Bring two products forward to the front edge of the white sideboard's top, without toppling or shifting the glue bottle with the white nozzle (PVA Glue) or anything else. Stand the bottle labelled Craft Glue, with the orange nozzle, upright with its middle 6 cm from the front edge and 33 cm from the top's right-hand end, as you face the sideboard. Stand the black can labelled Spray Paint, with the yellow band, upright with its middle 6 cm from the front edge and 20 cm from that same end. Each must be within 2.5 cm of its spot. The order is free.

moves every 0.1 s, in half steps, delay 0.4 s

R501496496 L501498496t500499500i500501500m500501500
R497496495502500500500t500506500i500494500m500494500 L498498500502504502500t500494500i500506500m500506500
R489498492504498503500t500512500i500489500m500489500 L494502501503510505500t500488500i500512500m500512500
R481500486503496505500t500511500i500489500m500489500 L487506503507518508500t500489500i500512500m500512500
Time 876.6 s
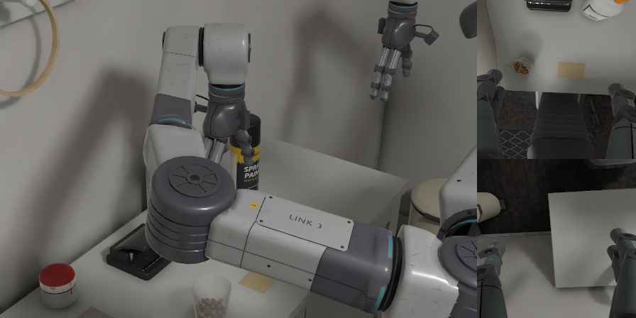C529 R588672640500600500445500416126t500425646i512574647m488574647e675603604 L498675543500600500555500584126t500575645i512426647m488426647e489633451

R475500481505494507500i500497500m500497500 L482510507510526510500t500490500i500511500m500511500
R466500477506492509500t500511503i500492502m500492502 L480510508512530513500t500493500i500511500m500511500
R459500473508490512500t500497500i500498500m500498500 L478510508514532513500t500495500i500511500m500511500
R455502472507490514500t500499499i500498499m500498499 L476512507514532513500t500495500i500510500m500510500
R451502469507488514500t500499498i500500499m500500499 L476512509516534513500t500494500i500504500m500504500
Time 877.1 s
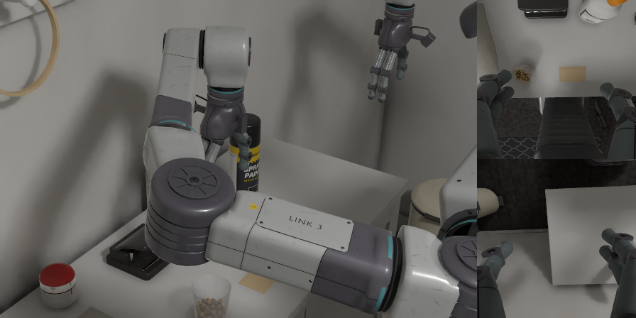C529 R585673639498600501447500415109t500437646i512562647m488562647e674603604 L496676544496600503562500578107t500563646i512439647m488439647e488633450

R449502469507488514500t500510501i500494501m500494501 L476512509516534512500t500492500i500503500m500503500
R449502469507490516500t500531500i500477501m500477501 L478512508516532510500t500498500i500504500m500504500
R449502469507488516500t500507500i500495500m500495500 L476514507517532508500t500482500i500518499m500518499
R451502469505488515500t500490498i500507498m500507498 L478514508517532508500t500499500i500501500m500501500
R451504471505488515500 L478512510517532508500t500491499i500504500m500504500
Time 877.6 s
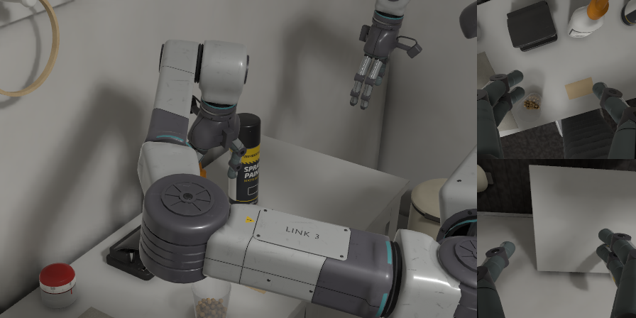C529 R572674632487599507455501411103t500439646i512559647m488559647e672603605 L490680548487598518583500556086t500554646i512451647m488451647e487636445

R449504471505488517500i500508499m500508499 L478512510517532506500t500505499i500492500m500492500
R449504471505488517500 L478512510518532504500
R449504471507488518500 L478514508520534504500
R451506471507488516500 L480514510520532502500
R451506471505488517500 L480514510520532502500
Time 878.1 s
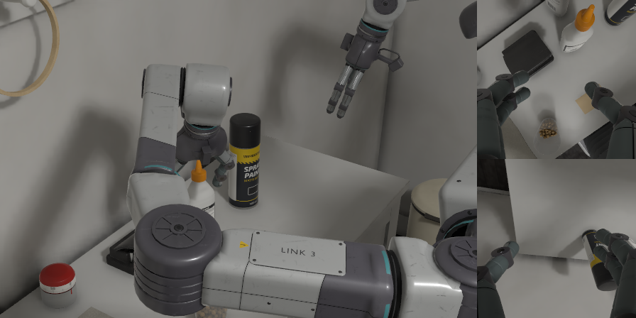C529 R558676625473596510465500406099t500441646i512557647m488557647e667602607 L484684552489593536596500529068t500544646i512459647m488459647e485642438

R450508473503488517500 L481514510518534500500i500499500m500499500
R452508476503488517500 L481512510518534500500
R454508476505488517500 L483514511519532498500
R458510477505488517500 L483514511519532498500
R459510479503488517500 L485516513519532496500
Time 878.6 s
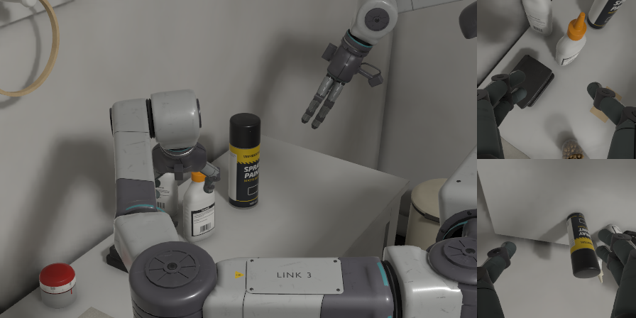C529 R544678618458590511475500403102t500440645i512559647m488559647e661601609 L478688555500585553600500499077t500548645i512454647m488454647e485651432

R461512482501490516500 L489516514519532496500
R466512487501490515500 L493516515518534493500
R473512490501490513500 L495516515518534493500
R479510492501492513500 L499516516516530493500
R485510495502494511500 L501512515514526493500
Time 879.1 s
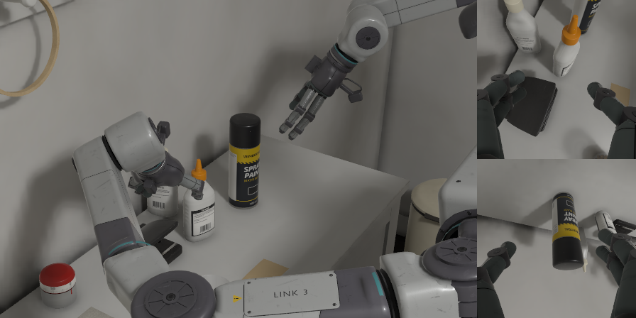C529 R531681613444582508486500401102t500440645i512559647m488559647e655602611 L474692559520575563595500470078t500548645i512453647m488453647e486661432

R489506496500494508500 L504510511511522494500
R493506496501496506500 L505508507509516496500
R496502497 L505504503505510497500
hold
hold
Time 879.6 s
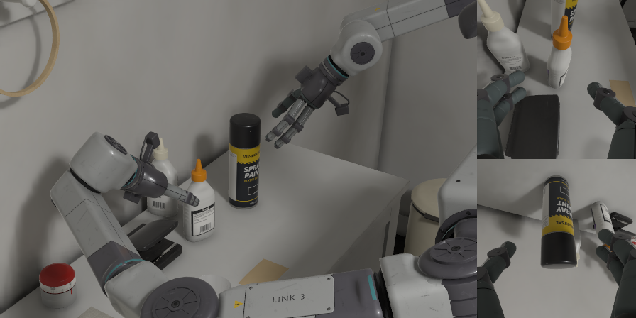C529 R524685611435576505493500400102t500440645i512559647m488559647e651606614 L473696564543564564583499444078t500548645i512453647m488453647e488671441

hold
hold
hold
R503494496 L500494498
L501494496
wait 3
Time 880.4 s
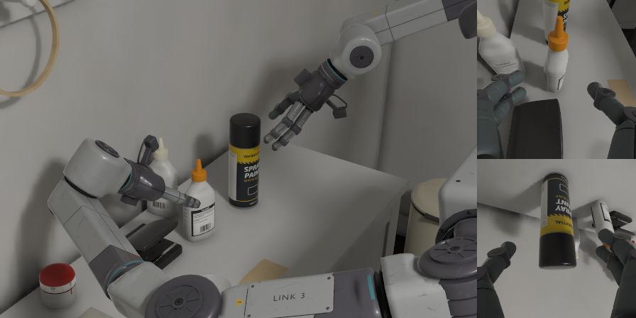C529 R523686611433574504494500400102t500440645i512559647m488559647e650607614 L474698565548561563580500439078t500548645i512453647m488453647e489673444

R492510498t500506500i500497500m500497500 L510506510t500497500i500503500m500503500
R480522500t500508500i500491500m500491500 L520516523502500502500t500495500i500505500m500505500
R467536501498498502500t500506500i500495500m500495500 L528528532
R461542502t500502500i500495500m500495500 L533534540t500496500i500505500m500505500
R461544502i500496500m500496500e437518509 L534538542t500495500i500505500m500505500e511510537
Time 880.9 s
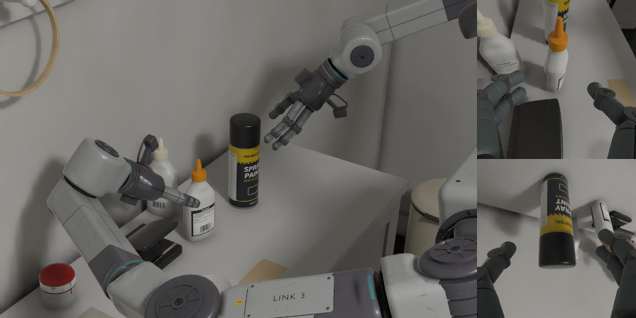C529 R523686611433574504494500400102t500440645i512559647m488559647e651607614 L474697565548561563580500440078t500548645i512453647m488453647e489672444

R461540500502500500500t500501500e436516505 L533536540500498500500i500505500m500505500
R470532498t500503500e446516503 L524526530t500496500
R478522495t500503500i500497500m500497500e463512502 L520520521t500481497i500515498m500515498
R491510496t500517500i500486500m500486500 L511508508t500494499i500504499m500504499
Rt500502500i500498500m500498500 Lt500503500i500498500m500498500
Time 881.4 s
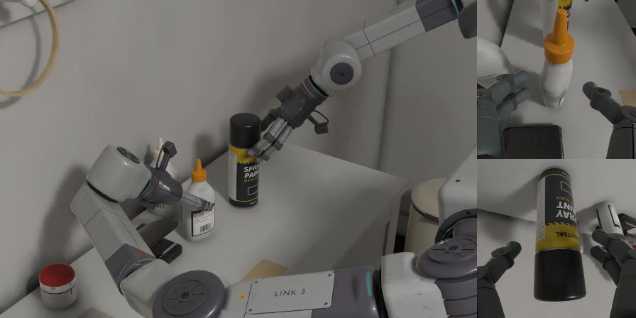C529 R514697612433574503495499400087t500446645i512550647m488550647e639609616 L481707575548562563580500439064t500541645i512460647m488460647e491676450

Rt500498500i500503500m500503500 Lt500510501
Ri500507500m500507500 Lt500506501
Rt500499500i500496500m500496500 Lt500497500i500503500m500503500
R500496498t500505500i500495500m500495500 Lt500495500i500505500m500505500
L500496498t500495500
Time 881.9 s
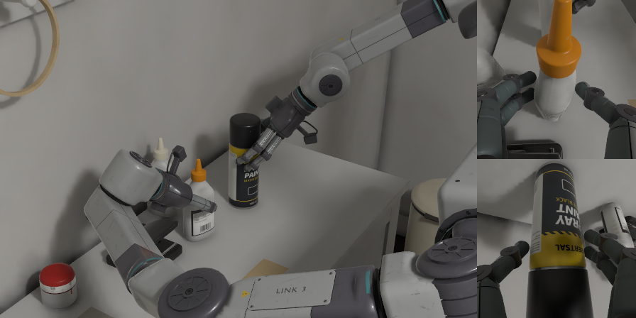C529 R510701612433574503495500400071t500455646i512543647m488543647e631611616 L485710579547561563580501440051t500534645i512466646m488466646e493677454

Rt500505500i500495500m500495500 L500496498498500500500t500495500i500505500m500505500
Ri500495500m500495500 Lt500495500i500505500m500505500
Rt500504500i500495500m500495500 Lt500496500i500505500m500505500
Rt500504500i500495500m500500499 Lt500495500i500505500m500501500
Rt500505500i500500499m500501500 Lt500501500i500505500m500499500
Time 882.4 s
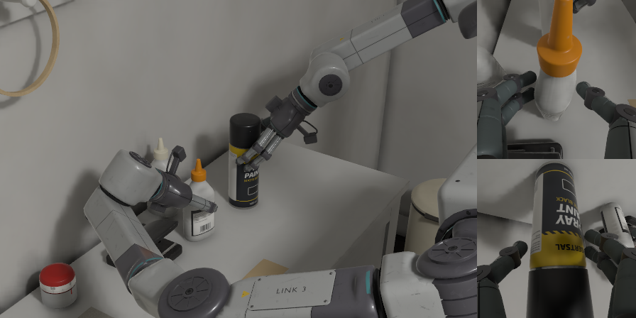C529 R510701612433574503495500400070t500455646i512542647m488542647e631611616 L485710579547562563580500440048t500533645i512468646m488468646e493677454

Rt500500499i500500499m500499500 Lt500501500i500505500
Rt500506499i500495499m500494500 Lt500496499i500502499m500503499
Rt500512498i500489499m500489499 Lt500488497i500505498m500508498
Rt500517497i500485498m500486498 Lt500482495i500509497m500513497
Lt500483495i500511497
Rt500518497i500486498m500486498 Li500512497m500513497
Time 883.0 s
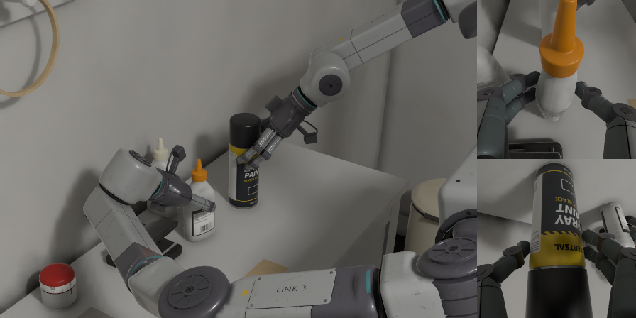C529 R510701612433574503495500400063t500459645i512539646m488540647e631611616 L485710579547562563580500440041t500530645i512475647m488470647e493677455

L501494496
R501488496 L501488496
R501480496 L503480496
R501466496 L502468498
R503458496 L503460496
R503462496 L501464496
R503474496 L501476496
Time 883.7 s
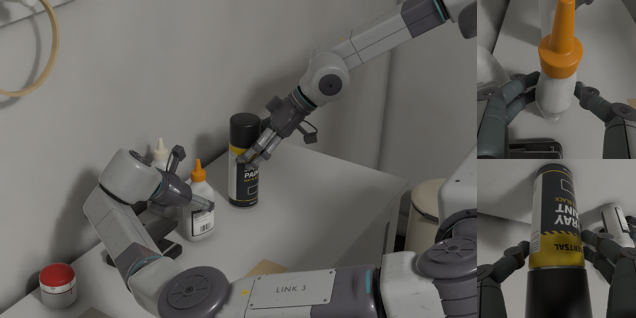C529 R510701612433574503495500400059t500461645i512537646m488537647e631611616 L485710579547562563580500440036t500527645i512475646m488472646e493677454

hold
R500492498
hold
L503494496
hold
